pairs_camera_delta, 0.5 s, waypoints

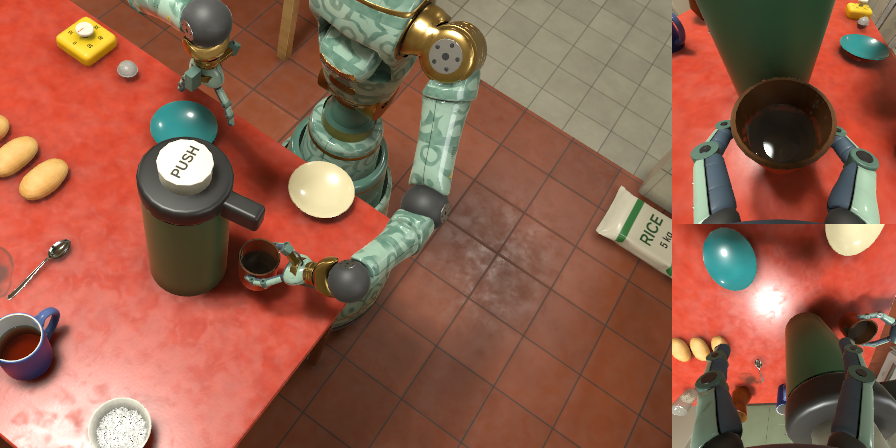R -201 -187 1098, -16 49 86, 81 56 -17, 83, tips 0 -50 96, 0 49 97. L -126 63 1185, -85 -15 51, 44 -74 51, 59, tips 0 35 97, 0 -35 97. Camera 1918, 16 -49 -85

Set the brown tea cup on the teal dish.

R: position x=+0 y=+0 z=+0 rotation rx=-0.1 ry=+0.0 rz=+0.0 | L: position x=+13 y=-87 z=+33 rotation rx=-1.7 ry=+5.3 rz=+8.8 grip=-15 thumb thumb_x=+0 thumb_y=-32 thumb_z=-7 index index_x=+0 index_y=+47 index_z=-19
